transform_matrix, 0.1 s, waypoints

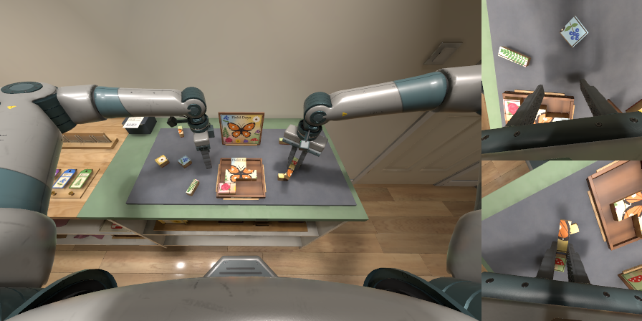R 509 -212 88, 0 0 -100, 55 84 0, 20. L 557 139 77, 0 0 -100, 98 22 0, 78. Base. Head 0 52. Camera 131 0 608, 61 0 -79, 0 -100 0
right matrix: -0.835 0.550 -0.001 0.509 0.550 0.835 0.000 -0.212 0.000 -0.001 -1.000 0.088; gripper: 0.020
left matrix: -0.219 0.976 -0.004 0.557 0.976 0.219 0.000 0.139 0.001 -0.004 -1.000 0.077; gripper: 0.078
base: 0.000 0.000 0.000
head: -0.003 0.908

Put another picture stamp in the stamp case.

right matrix: -0.690 0.724 -0.002 0.514 0.724 0.690 0.000 -0.183 0.001 -0.001 -1.000 0.090; gripper: 0.000
left matrix: -0.341 0.940 -0.005 0.617 0.940 0.341 0.000 0.191 0.002 -0.005 -1.000 0.079
head: 0.003 0.906
